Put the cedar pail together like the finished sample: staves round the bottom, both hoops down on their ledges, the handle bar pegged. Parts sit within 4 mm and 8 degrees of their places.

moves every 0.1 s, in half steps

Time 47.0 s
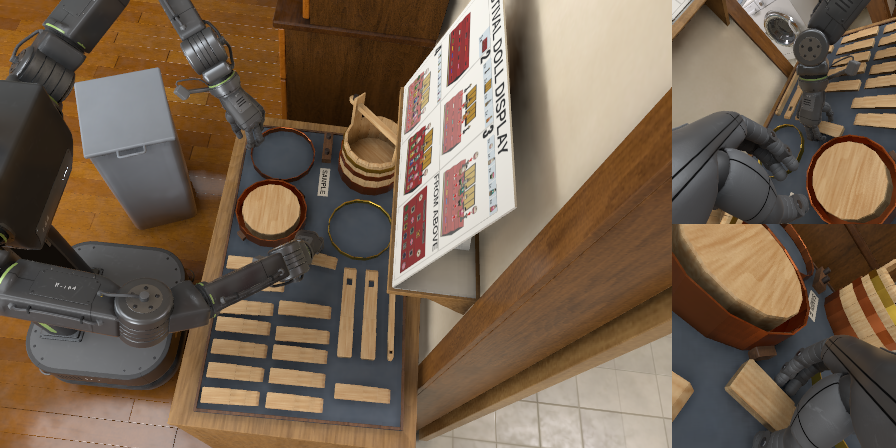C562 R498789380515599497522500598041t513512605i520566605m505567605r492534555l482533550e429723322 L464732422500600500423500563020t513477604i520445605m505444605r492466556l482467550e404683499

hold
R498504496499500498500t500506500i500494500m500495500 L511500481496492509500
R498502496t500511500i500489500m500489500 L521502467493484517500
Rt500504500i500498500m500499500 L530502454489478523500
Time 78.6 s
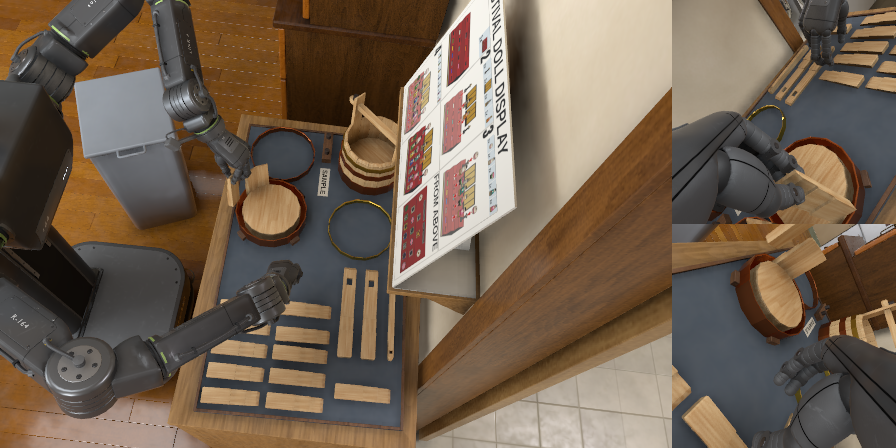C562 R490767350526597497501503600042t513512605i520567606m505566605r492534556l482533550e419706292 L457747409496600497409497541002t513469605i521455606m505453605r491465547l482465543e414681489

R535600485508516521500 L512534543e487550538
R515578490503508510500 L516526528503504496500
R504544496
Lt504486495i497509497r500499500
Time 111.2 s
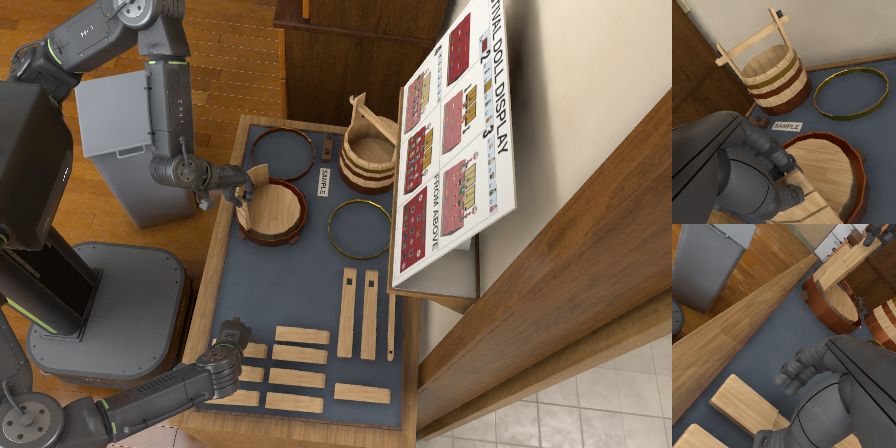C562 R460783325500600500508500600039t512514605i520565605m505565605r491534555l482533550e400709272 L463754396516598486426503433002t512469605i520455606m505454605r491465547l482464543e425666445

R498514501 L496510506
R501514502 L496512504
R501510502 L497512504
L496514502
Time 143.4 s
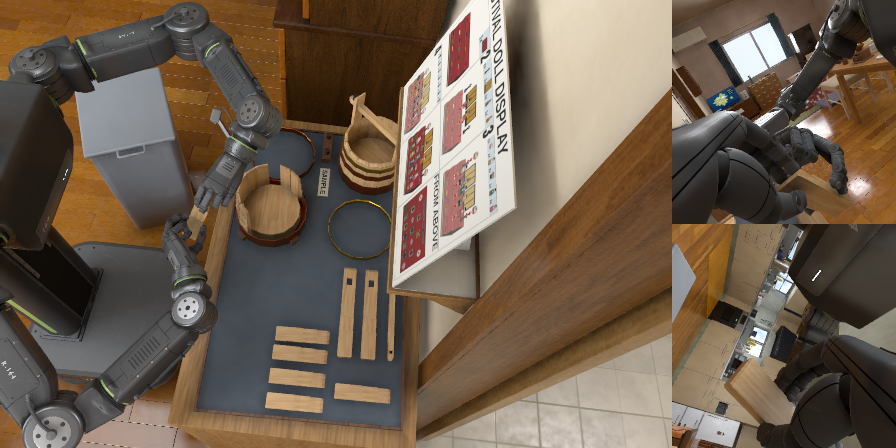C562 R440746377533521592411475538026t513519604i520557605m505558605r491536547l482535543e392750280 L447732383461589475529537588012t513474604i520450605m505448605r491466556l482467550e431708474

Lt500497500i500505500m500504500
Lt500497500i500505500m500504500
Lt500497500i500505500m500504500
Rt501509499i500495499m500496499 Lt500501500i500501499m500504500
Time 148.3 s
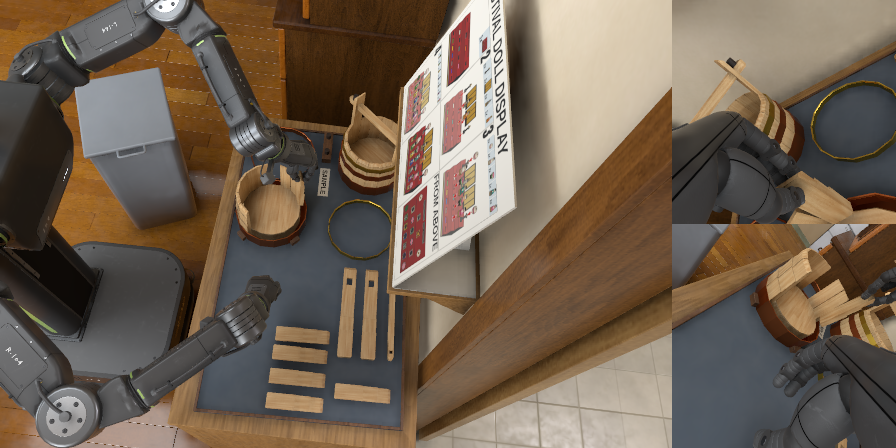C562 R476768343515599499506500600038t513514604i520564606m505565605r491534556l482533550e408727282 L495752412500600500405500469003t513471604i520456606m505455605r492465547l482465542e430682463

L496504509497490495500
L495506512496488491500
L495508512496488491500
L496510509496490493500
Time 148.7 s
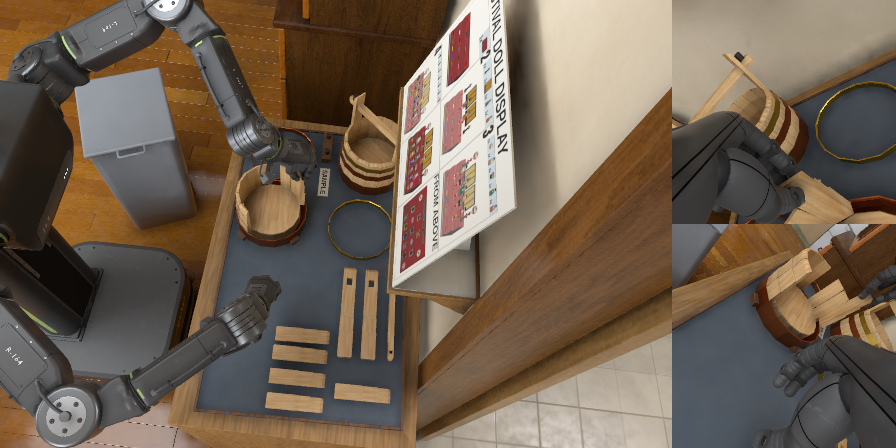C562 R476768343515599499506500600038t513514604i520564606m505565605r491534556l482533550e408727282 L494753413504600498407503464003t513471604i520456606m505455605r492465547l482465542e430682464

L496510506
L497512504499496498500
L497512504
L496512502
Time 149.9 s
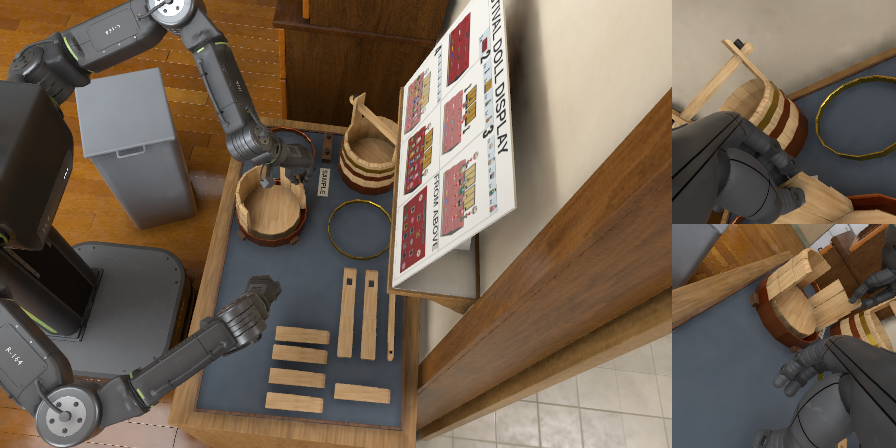C562 R476768343515599499506500600038t513514604i520564606m505565605r491534556l482533550e408727282 L494758414506600498408504461003t513471604i520457605m505455605r492464547l482465542e431685465

L499520503
L499528503
L498530501499500498500t503491498i498506498m500503499
L498522501t501497499i499502499m500501499
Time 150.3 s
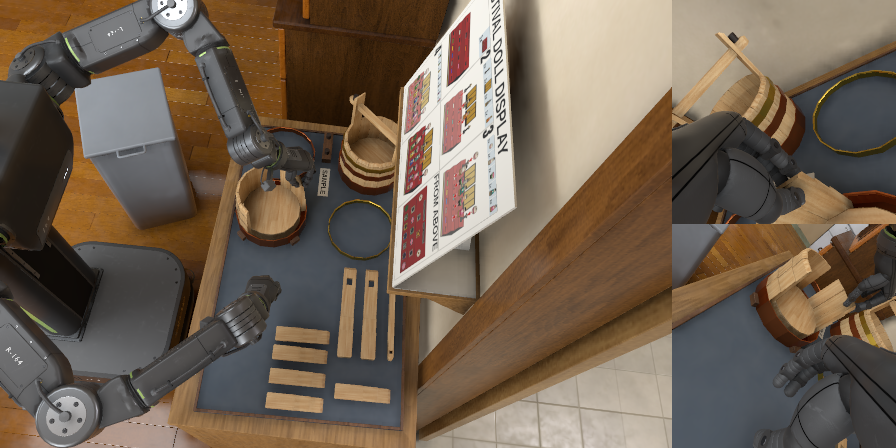C562 R476768343515599499506500600038t513514604i520564606m505565605r491534556l482533550e408727282 L494762414506600498408504461003t513471604i520457606m505455605r492464547l482465542e432687464

L498514501t500501500i500500499m500499500
Lt500501500i500499500
Lt500502500i500498500m500498500
Lt500502500i500498500m500497500
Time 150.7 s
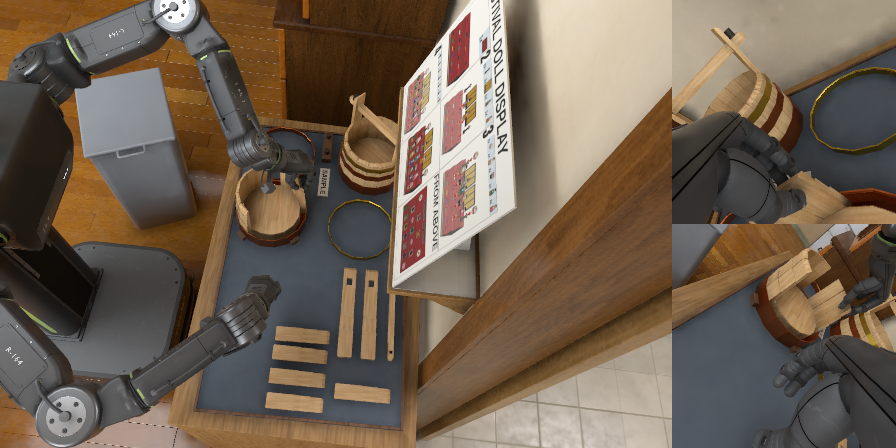C562 R476768343515599499506500600038t513514604i520564606m505565605r491534556l482533550e408727282 L494764414506600497408505461007t513473604i520455606m505453605r492464547l482465542e432688464

L498496501t500505500i500493500m500493500r500501501l500500501
L498476501t500505500i500490500m500492500r500501504l501502502
L496454502t500502500r500501503l500501503
L496438502r500501505l501502503
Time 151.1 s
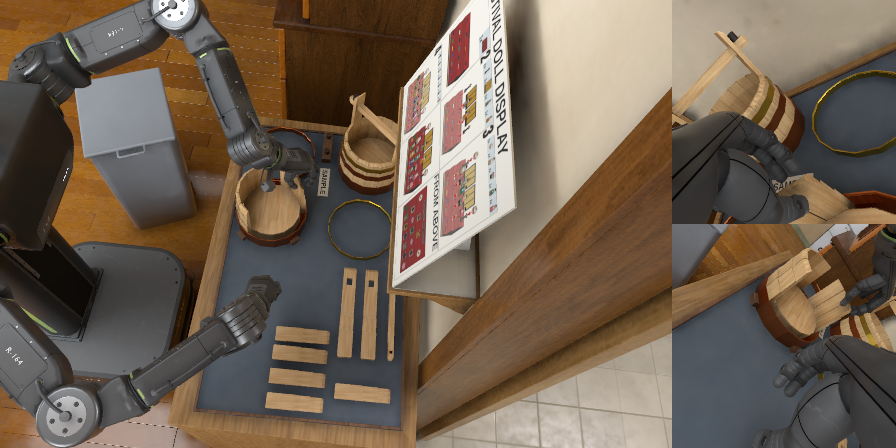C562 R476768343515599499506500600038t513514604i520564606m505565605r491534556l482533550e408727282 L494761414506600497408505461020t512478604i520446605m505445605r492465550l482466544e431687465

L496436502r500501504l500501504
L498454501r500501504
L498474501l500500502
Ll500500501
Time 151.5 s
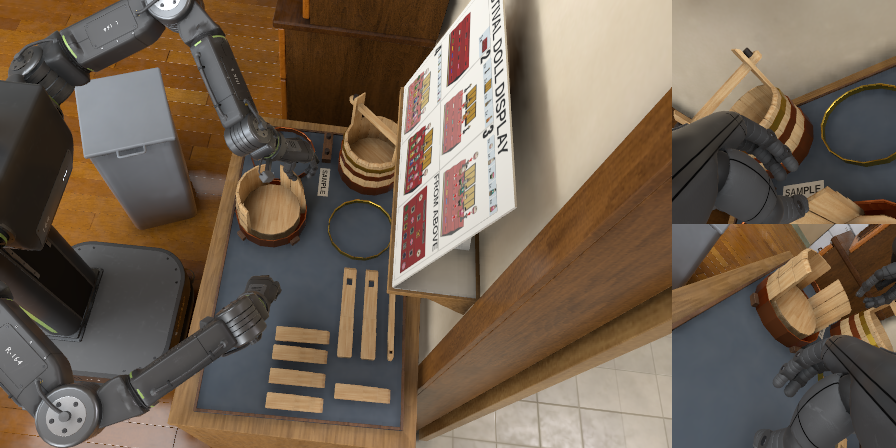C562 R476768343515599499506500600038t513514604i520564606m505565605r491534556l482533550e408727282 L494753415506600497408505461020t513477604i520445605m505444605r492466555l482467548e430683466

Ll500500501
Ll500500501
hold
B503499500
B513496500
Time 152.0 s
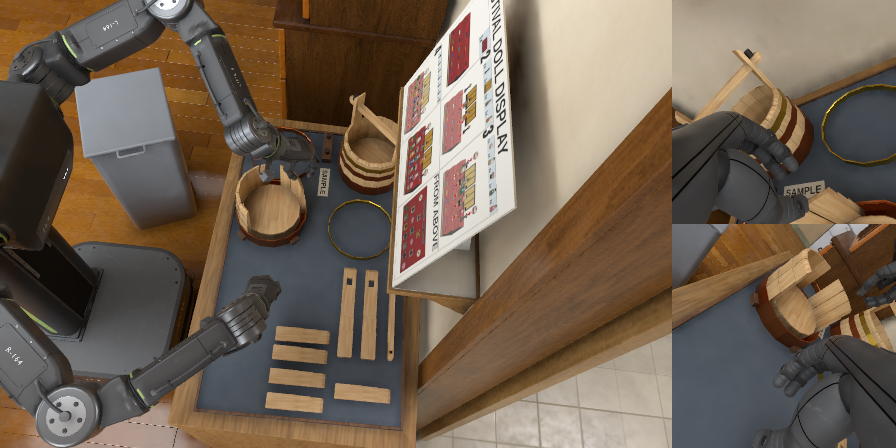C562 R476768343516599499506500600038t513514604i520564606m505565605r491534556l482533550e408727282 L494753415507600497408505461020t513477604i520445605m505444605r492466555l482467549e430683466

B526491501
B537487501
L506504495 B541486501
B540487501
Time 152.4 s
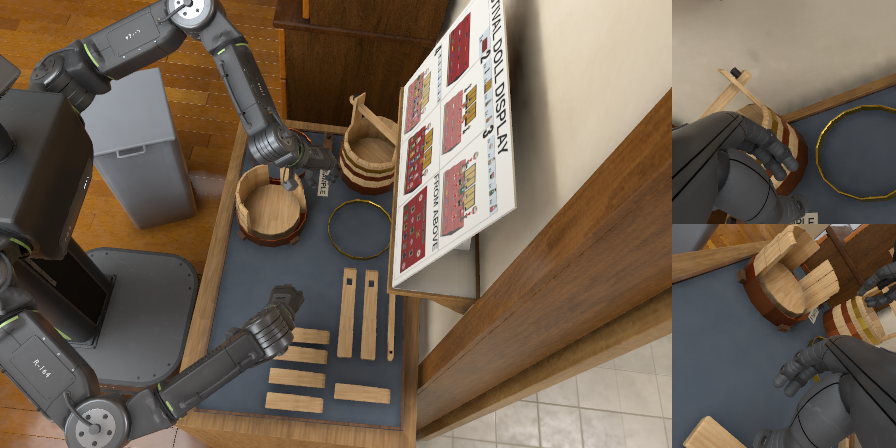C562 R491769337515599499506500600038t513514604i520564606m505565605r491534556l482533550e422727276 L509753409506600497408505460020t513477604i520445605m505444605r492466555l482467549e444684460

B533489501
B522492500
hold
hold
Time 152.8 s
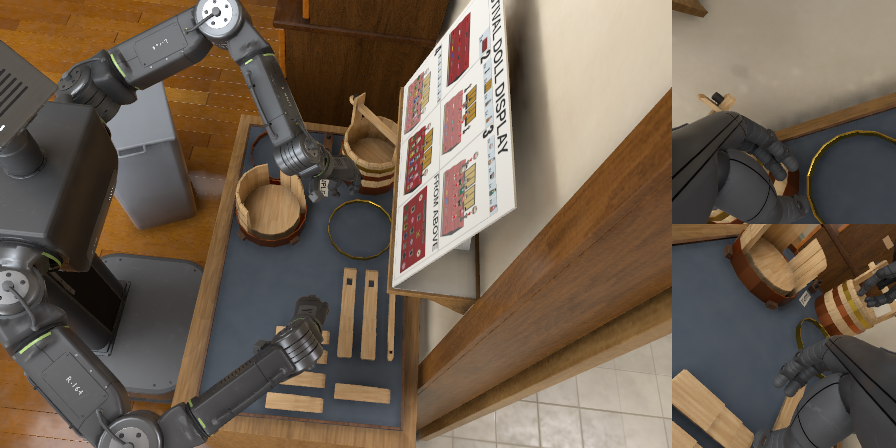C562 R501769333515599499506500600038t513514604i520564606m505565605r491534556l482533550e432727271 L518753404506600498408505460020t513477604i520445605m505444605r492466555l482467549e453683456

hold
hold
hold
hold
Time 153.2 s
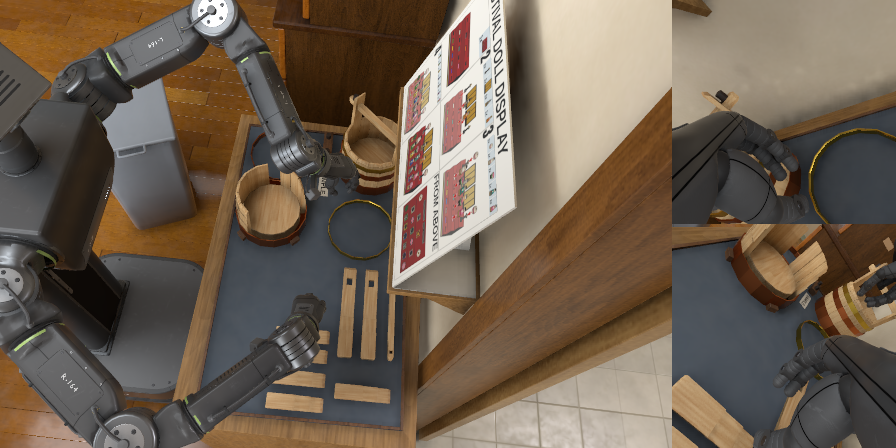C562 R500768334515599499506500600038t513514604i520564606m505565605r491534556l482533550e431727272 L517753405506600497408505460020t513477604i520445605m505444605r492466555l482467549e453683456

hold
hold
hold
hold
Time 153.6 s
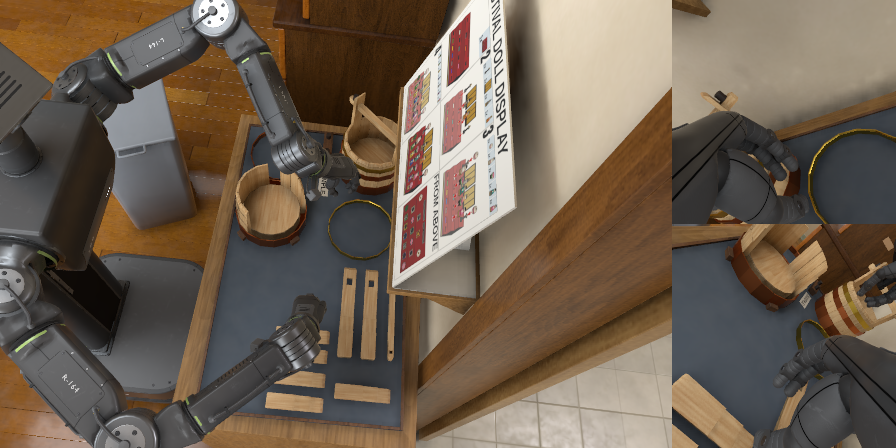C562 R500768334515599499506500600038t513514604i520564606m505565605r491534556l482533550e432727272 L517753405507600497408505460020t513477604i520445605m505444605r492466555l482467549e453683456

R498504501
R498526496
R499552494
R499566494
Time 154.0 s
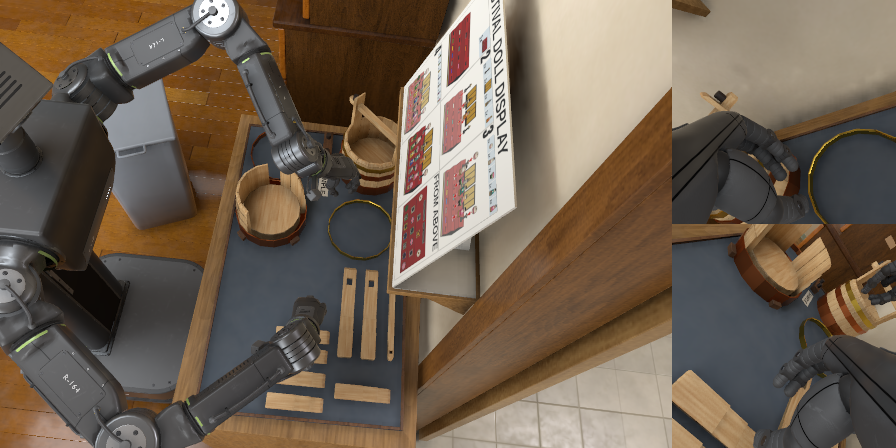C562 R500772333515599499506500600038t513514604i520564606m505565605r491534556l482533550e431729272 L517753405506600497408505460020t513477604i520445605m505444605r492466555l482467549e453683456

R500566496
R499546498
R497524499
hold
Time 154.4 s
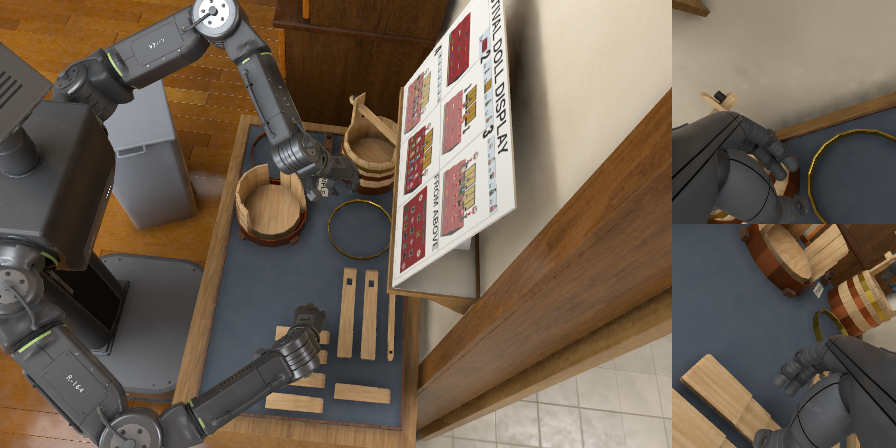C562 R500781332515599499506500600038t513514604i520564606m505565605r491534556l482533550e431733273 L517753405506600497408505460020t513477604i520445605m505444605r492466555l482467549e453683456

hold
hold
R498508501 L485490496497516499500
R498516501 L470482493496530497500
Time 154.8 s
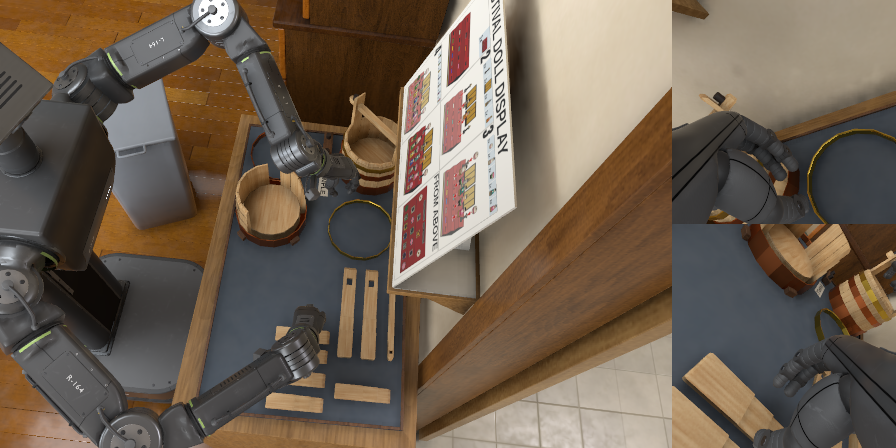C562 R500782332515599499506500600038t513514604i520564606m505565605r491534556l482533550e430733273 L517752404507600497407505464020t513477604i520445605m505444605r492466555l482467549e453683457

R496524502 L459474489494542496500
R497526504 L454472487493546495500
R496526502502500499500 L455472487493548495500
R498526501 L455472487493550495500e467494550
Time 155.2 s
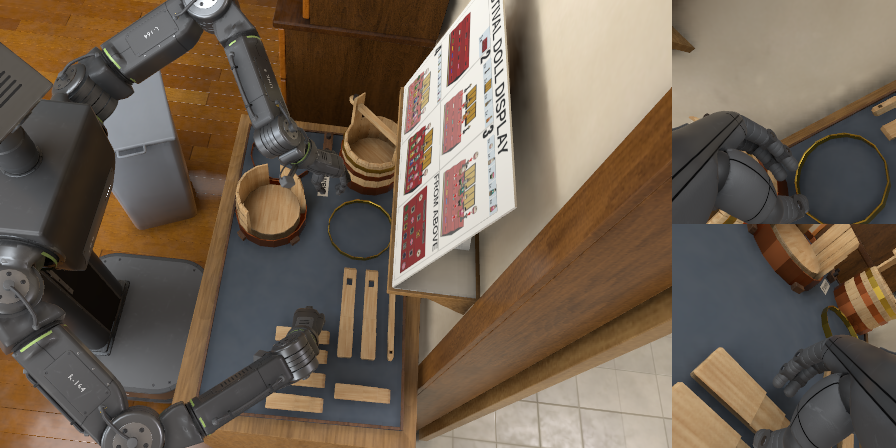C562 R500786333515599499506500600038t513514604i520564606m505565605r491534556l482533550e430735274 L510748402508599491401507489020t513477604i520445605m505444605r492466555l482467549e448682466

R499522503 L455472487494550496500
R498516505t500502500i500496500m500497500 L455472487494550496500
R498512505t500505500i500494500m500495500 L455472487494548496500
Ri500494500m500495500 L455472487493548495500
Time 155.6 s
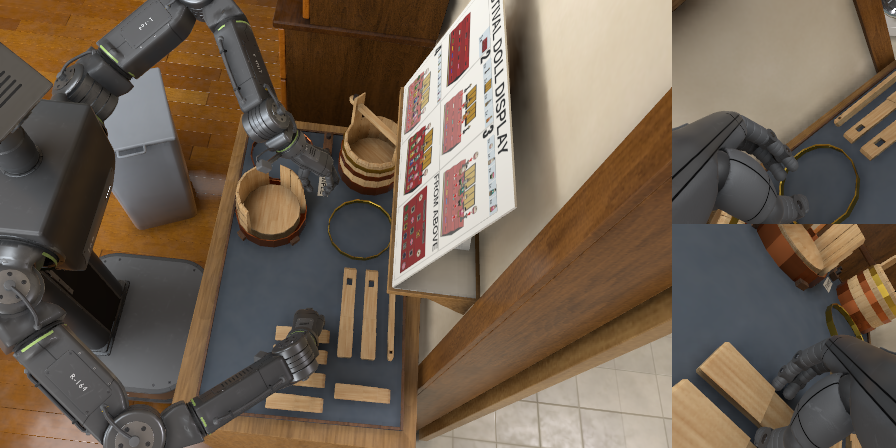C562 R500789333516599500506500600031t513517604i520560606m505561605r491534556l482533550e430737274 L502743400507599486402510517020t513477604i520445605m505444605r492466555l482467549e442682474

Rt500504500i500494500m500495500 L455472487493548495500
R498500501t500499500i500498500m500497500 L455472487493548495500
Rt500504499i499497499m500498499r500500499 L455472487494548496500e472500529
Rt501510498i499495498m500497498r500500497l501500498 L457472486494548496500e473500527
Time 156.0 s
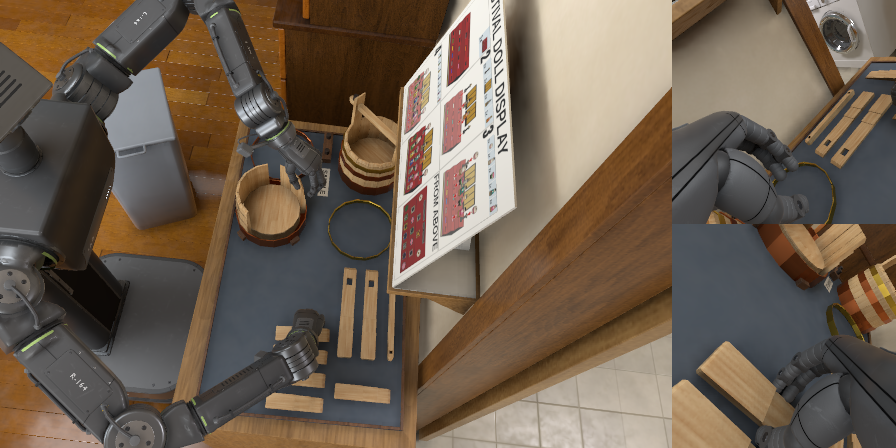C562 R500789333516599500506500600028t513517604i520557606m505559605r491534555l482533550e430737275 L495739397505598481411513543020t513477604i520445605m505444605r492466555l482467549e437683480

Rt501513497i499494498m500496498 L457472486494548496500e478502522
R497496499t501512498 L457472486491548496500e479508524
R495478503501498497500t501512498m500495499r500500498l501500498 L455472487491548496500
R488456508504494494500i499494499r500500498 L455472487493548495500
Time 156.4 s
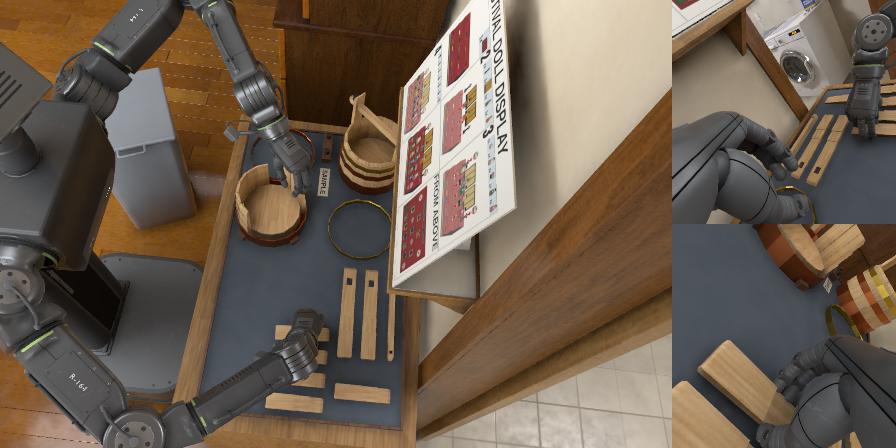C562 R500788334516599500505499600027t513519604i520557605m506558605r492534552l483533547e430737274 L488734395502597475426518565020t513477604i520445605m505444605r492466555l482467549e433683484

R476440519511486486500r500500498l500500498e487482478 L455472487493550495500
R461434529518476478500 L457474486494550496500
R445432543526466467500r500500498l500500498 L457474486494550496500
R433432554532458462500 L457472486494548496500
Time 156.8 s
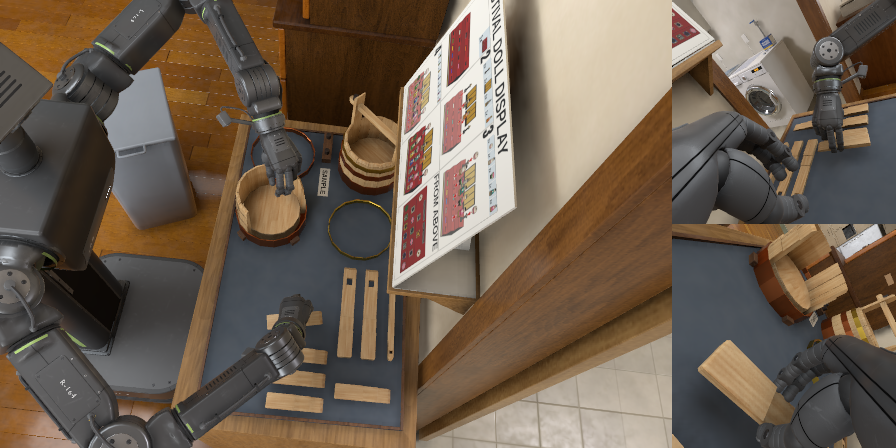C562 R494777339529595513491489599027t513519604i520557606m506558605r492534550l482533545e426734269 L481730392497596473447522582020t513477604i520445605m505444605r492466555l482467549e432688487

R428432558535454458500 L457472486493548495500
R427432559537452457500i500493498r500501498l500501499 L455472487493550495500
R427432559538452454500 L455474487493550495500
R427434561538452454500 L457474486494550496500
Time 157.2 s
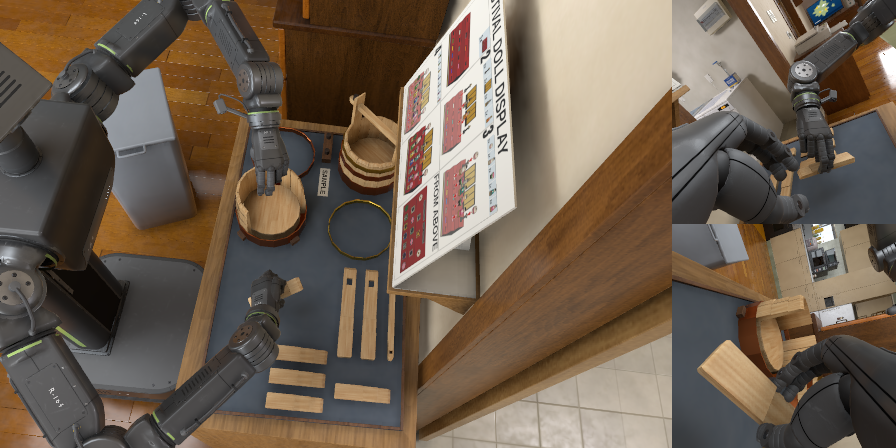C562 R482765350544580541461476589027t513519604i520557605m506558605r492535548l482534544e419738265 L474725390492595471472526592020t513477604i520445605m505444605r492466555l482467549e433693487

R427434561538452454500 L456472484494548496500e520510486
R428434563538452454500 L456472484494548496500e522508482
R428434563538450454500 L456472484493548495500e522506482
R430434562538450454500 L457474486493548495500e525508479
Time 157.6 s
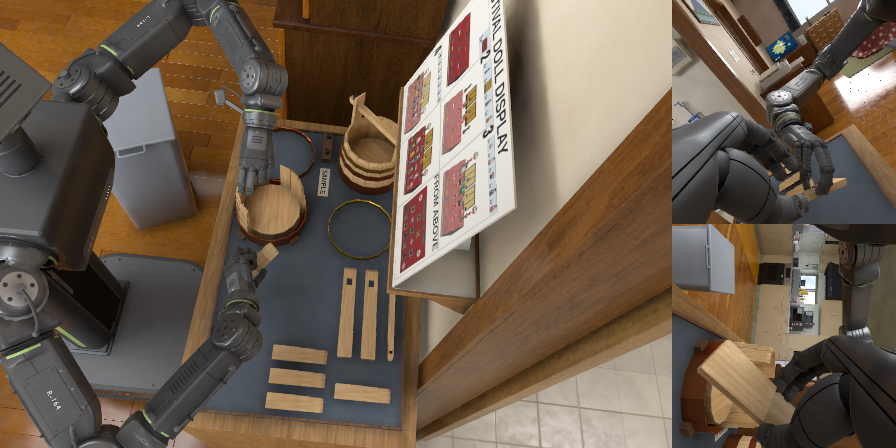C562 R471754361547557568432474569027t513519604i521557605m506558605r492535548l482534544e416743266 L467721387486594470499530595020t513477604i520445605m505444605r492466555l482467549e436694485

R432436561538450456500 L459478485494546496500e527510478
R433436563538452456500 L461486484494542496500e526508476
R433436563538452456500 L464508482495534498500e523512479
R436438561535454458500 L471524481497524499500
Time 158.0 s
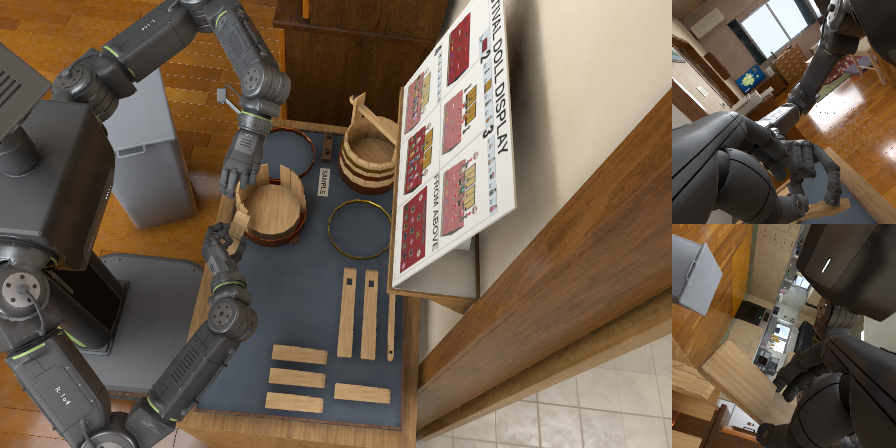C562 R460742372536529589411482542027t513519604i521557605m506558605r492535548l482534544e417750271 L461720384481594471521533592020t513477604i520445605m505444605r492466555l482467549e440696482

R454456543525468470500 L479526486
R474474524513482482500
L494506496
hold
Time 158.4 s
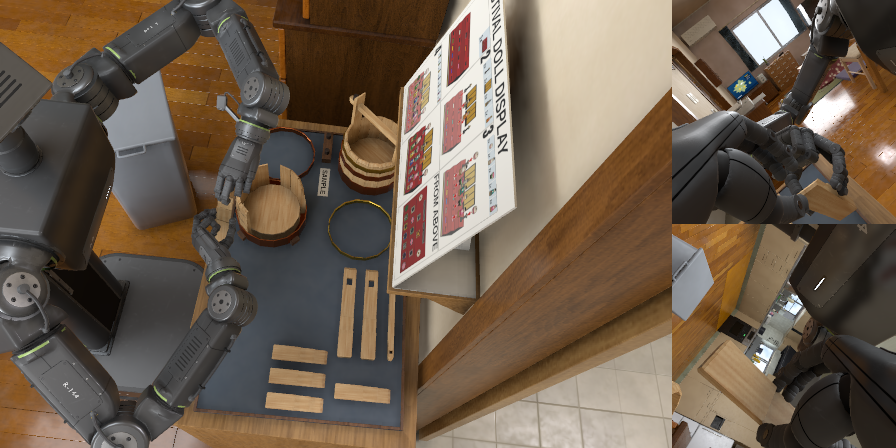C562 R455738376528518594405489531027t513519604i521557605m506558605r492535548l482534544e420753276 L459723383480594472525533591020t513477604i520445605m505444605r492466555l482467549e442697481

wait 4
L497500499
hold
hold
L496508497496500497500
L493518495496498496500
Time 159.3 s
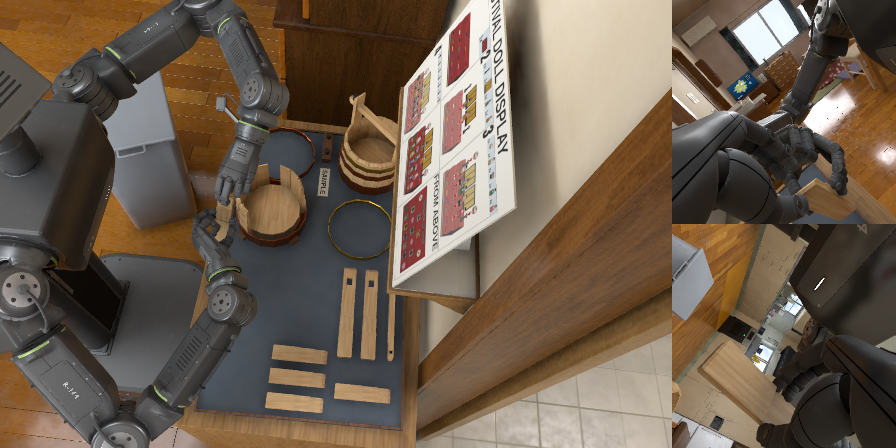C562 R455738376528518594405489530027t513519604i521557605m506558605r492535548l482534544e420753276 L459723383481594471525533591020t513477604i520445605m505444605r492466555l482467549e442697481

L490528494495498494500
L490528494495498494500t500497500i500503500m500502500
L491522496496498496500t500495500i500505500m500504500
L494514496i500505500m500504500
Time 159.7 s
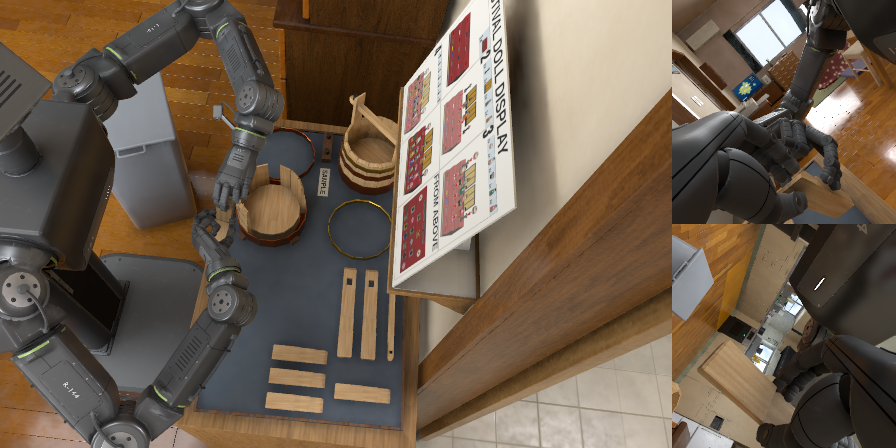C562 R455738376528518594405489530027t513519604i521557605m506558605r492535548l482534544e420753276 L458728382484593468525535590014t513474604i520448605m505447605r492466555l482467549e441700482

Lt500496500i500505500m500504500
Lt500496500i500505500m500504500
Lt500496500i500506500m500504500
Lt500495500i500506500m500505500
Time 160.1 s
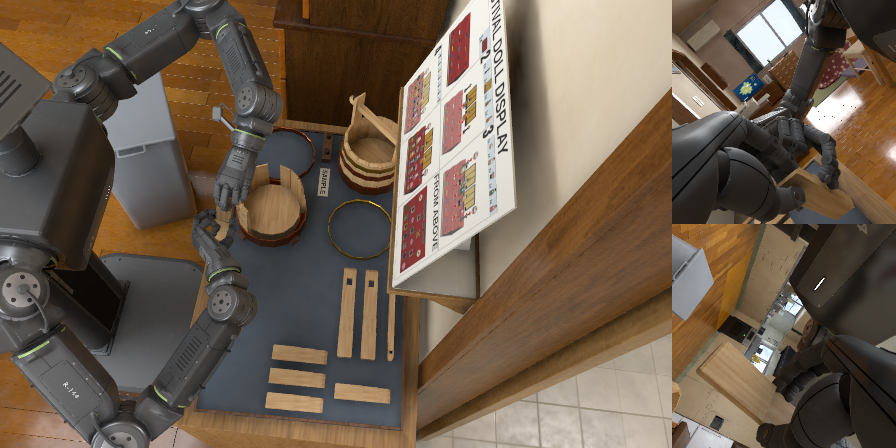C562 R455738376528518594405489530027t513519604i521557605m506558605r492535548l482534544e420753276 L458728381484593468525535590006t513471605i520453606m505452605r492466555l482467549e441700482

Lt500501500i500502500m500505500
Rt501509498i499496499m499496499r500501499l500501499 Lm500505500
Rt500503500i500499500m500499500l500501500 Lt500494498i499504498m500500499
Rt500499500i500501500m500501500r500499500l500500501 Lt501488497i499506499m500500499r500500499
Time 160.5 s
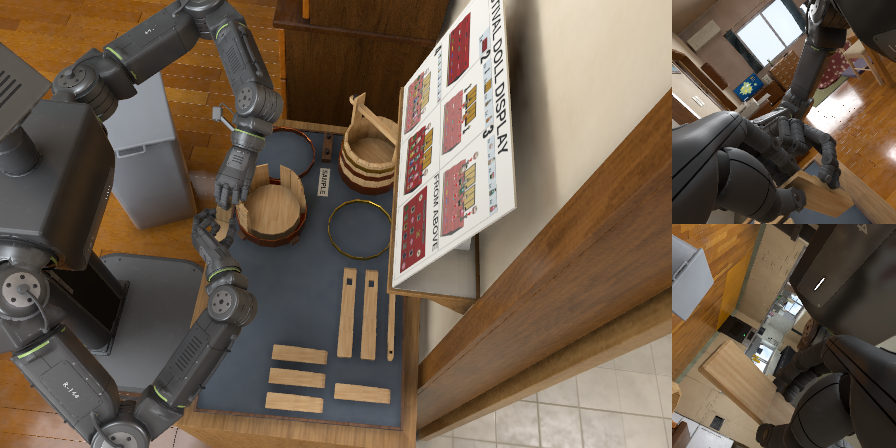C562 R455738376528518594405489530028t513518605i521558605m506559605r492535547l482535543e420753276 L458728381484593468525535590004t512471605i520455606m505454605r492466555l482467549e441700482

R497500499t500499500i500501500m500501500r500499501l500499501 Lt501483495i498507498m500502498r500500497l501500498
Rt500498500i500502500m500502500 Li498509497m499505498
Rt500498500i500502500m500503500 Lt502487496m499507497
Rt500495500i500507500m500506500r500500501 Lr500500498l501500498
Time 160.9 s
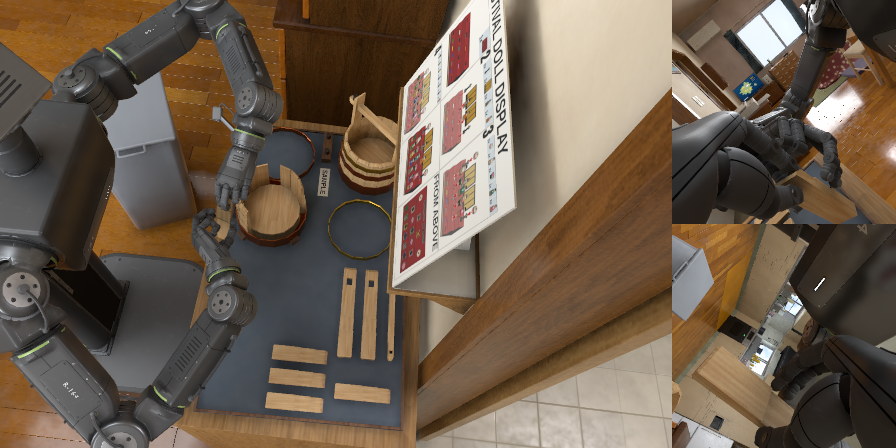C562 R455738376528518594405489530033t513515605i521560605m506562605r492534548l481534544e420753276 L458728381484593468525535590002t512469605i521456606m505453605r492466552l483467547e441700482

Ri500507500m500506500r500500503l501499502 Lr500500498
Rl501498503
Ri499502500l501499504 Lt503486495m500506497r500500498l500500498
Rr500500502l500500503
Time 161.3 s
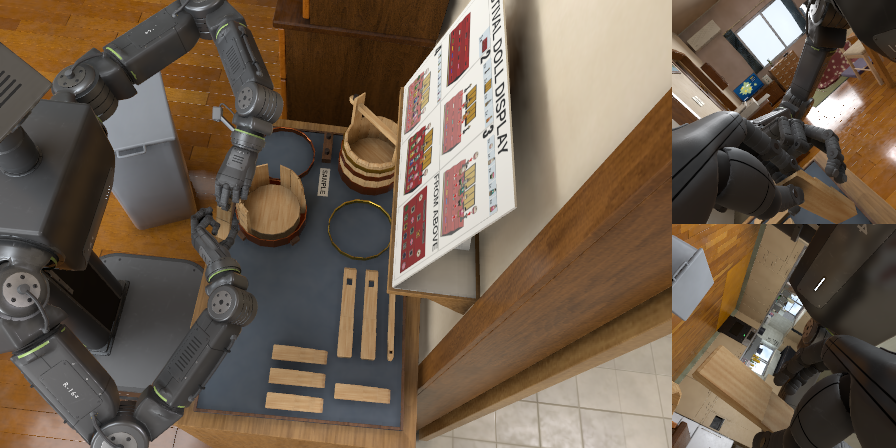C562 R455738376528518594405489530042t513512605i520566606m506567605r492534551l482532547e420753276 L458728381484593468525535590002t512470605i521456606m505453605r492467550l483467545e441700482

hold
R497498495r500500502 Lr499499498l500499499
R494496465498504505500l500500501e481484471
R493496432494508510500r500500502l500500501 L501500502502496499500
R505506415484518521500 L515508508505476502500
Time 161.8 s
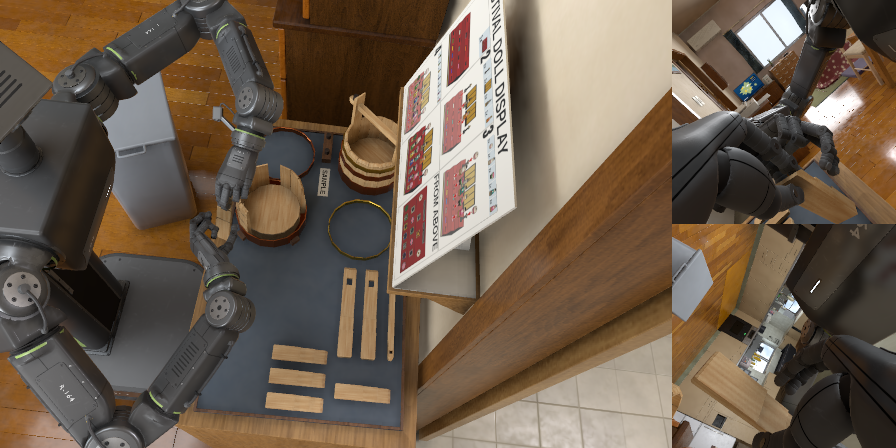C562 R455738372530520593406488532043t513512605i520567606m506567605r492534554l482533549e417751272 L458729382484593468524535590002t512469605i521456606m506453605r492466548l482466544e441700482

R521518416476528532500t500501500r500499502 L533514513511454504500r500499499l500499499e478478518
R539530425469536540500t500506500i500497500m500497500r500500501 L546520520514438506500e470468521
R549536433463540547500t500502500i500499500m500498500 L552522523514430506500e470460517
R556540437462544550500t500504500i500497500m500497500 L555524524514426506500e472454512
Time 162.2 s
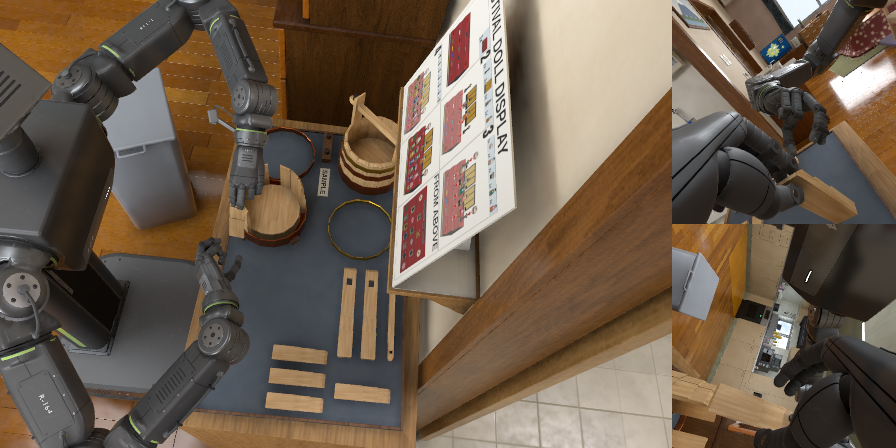C562 R460742358539541582418476551038t513515605i520565606m506565605r492534555l482533550e411744263 L465732384490595471495529596002t512469605i521456606m506453605r492465547l482465543e437696485

R558540437461546551500t500499500i501500500m499500500 L554522522514426506500
R558542437461546551500m500501500 L554522522514426506500
R558542437460546549500i500501500m500501500 L554522522516426505500
R560544437460544549500 L554522522516426505500t504487496r500499500
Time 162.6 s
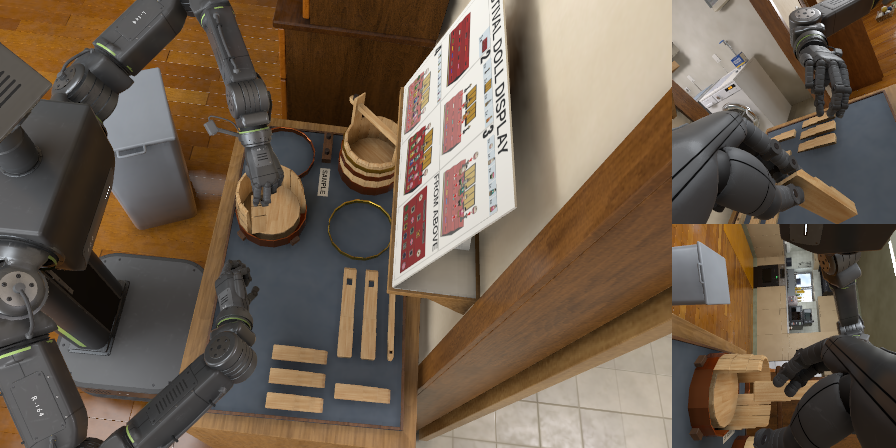C562 R470750347541569559442469576038t513514605i520565606m505565605r492534555l482533550e411736260 L474736388497597477455520587002t512469605i521456606m506453605r492465547l482465543e434687485

R561544438460544549500 L555522522516426505500e510458470
R563542437461546551500 L555522522516426505500
R564542439461546551500 L557522521516426505500
R564544439460546549500e548470521 L558522522516426505500
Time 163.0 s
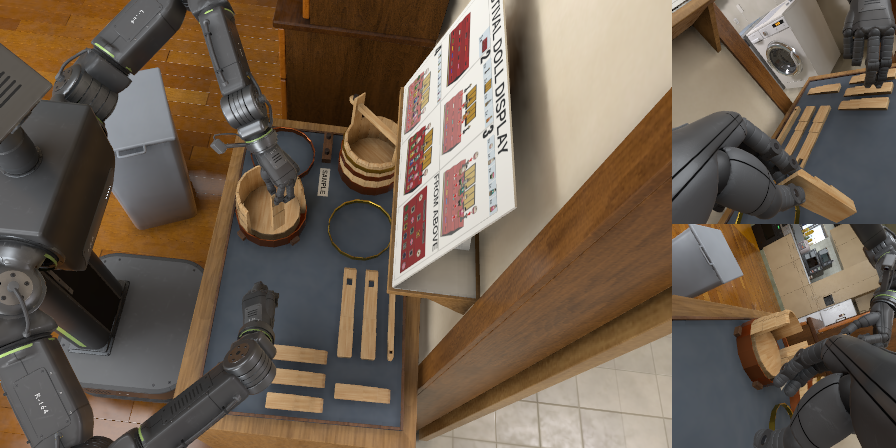C562 R481759336529590532472476593039t513514605i520565606m505565605r492534555l482533550e416732261 L484740392501599485422510562003t513470605i521456606m506454605r492464547l482465543e436681480

R562546440460544549500 L557522521516426505500
R557552445462542546500 L554524522516428505500
R551564450466536539500 L550526524515432504500
R536582464476526528500 L537528529514444502500
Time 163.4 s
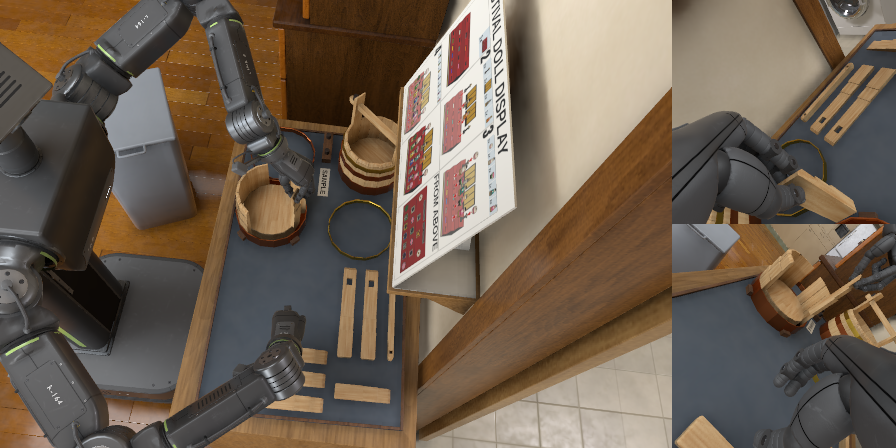C562 R490768326507599508500492600039t513514605i520565606m505565605r492534555l482533550e424729266 L493744396501600494404502527003t513470605i521456606m506454605r492464547l482465543e442679472

R522594478484516517500 L523532533512458501500
R509576491491508509500 L505536538507474501500i497509496
L494536541e502532521
L491526531e499532525
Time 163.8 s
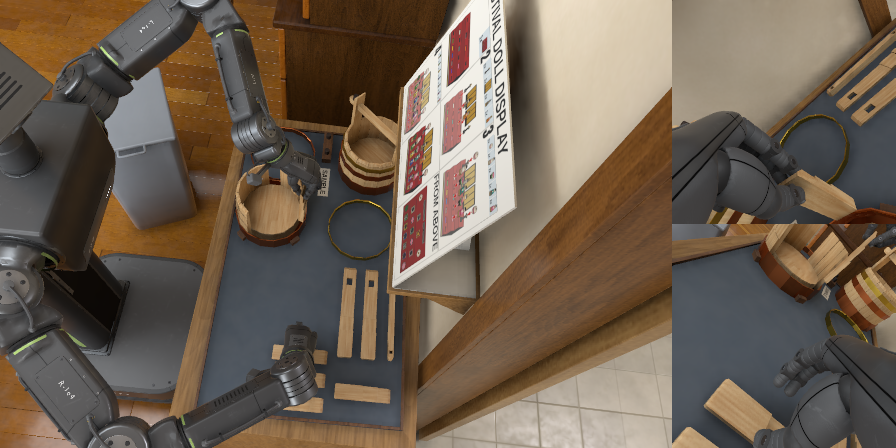C562 R493781322499600500507500600039t513514605i520565606m505565605r492534555l482533550e427732269 L496750402501600499400501509002t513470605i521456606m506454605r492464547l482465543e444681471

hold
hold
hold
hold
